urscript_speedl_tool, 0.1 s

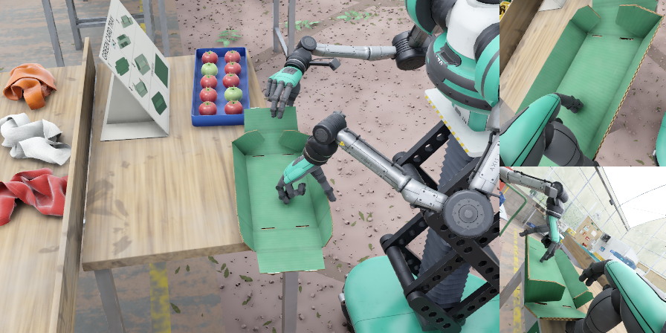R 68 911 1401, -25 81 -53, -34 -58 -74, 67, tips 15 5 125, 24 87 125, 6 87 125, -10 40 66, -21 39 60. L 122 970 1124, 26 96 -14, 88 -29 -38, 96, tips 17 11 123, 24 -106 124, 6 -104 125, -10 -40 66, -21 -39 59. Base. Camera 1003, -1 61 79, 100 2 0

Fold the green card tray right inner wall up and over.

speedl(in_tool([0.005, 0.072, -0.001, 0.26, -0.06, 0.07]), a=5) # right
rq_move(80) # right
set_thumb([0.000, 0.000, 0.000]) # right
set_index([0.000, 0.000, 0.000]) # right
set_middle([0.000, 0.000, 0.000]) # right
set_ring([0.000, 0.000, 0.000]) # right
set_little([0.000, 0.000, 0.000]) # right
speedl(in_tool([-0.035, 0.000, -0.007, -0.13, -0.23, 0.64]), a=5) # left
rq_move(0) # left
set_thumb([-0.010, -0.006, 0.002]) # left
set_index([0.000, 0.000, 0.000]) # left
set_middle([0.000, 0.000, 0.000]) # left
set_ring([0.000, 0.000, 0.000]) # left
set_little([0.000, 0.000, 0.000]) # left
set_base([0.000, 0.000, 0.00])
